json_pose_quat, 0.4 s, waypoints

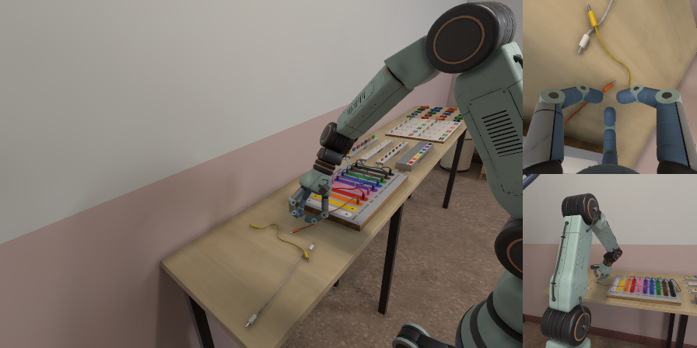R 448 71 41, 16 51 -85, 96 14 26, 22, tips 0 -19 132, 16 10 132, -17 9 132. Base. Camera 53 584 495, 66 -62 -42, -72 -69 -9
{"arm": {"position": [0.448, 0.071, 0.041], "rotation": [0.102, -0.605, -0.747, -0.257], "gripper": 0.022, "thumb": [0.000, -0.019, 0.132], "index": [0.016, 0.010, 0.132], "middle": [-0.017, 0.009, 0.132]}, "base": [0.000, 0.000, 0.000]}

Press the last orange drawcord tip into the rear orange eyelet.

{"arm": {"position": [0.455, 0.091, 0.008], "rotation": [0.104, -0.606, -0.747, -0.251], "gripper": 0.019, "thumb": [0.000, -0.018, 0.132], "index": [0.015, 0.009, 0.133], "middle": [-0.015, 0.008, 0.132]}}
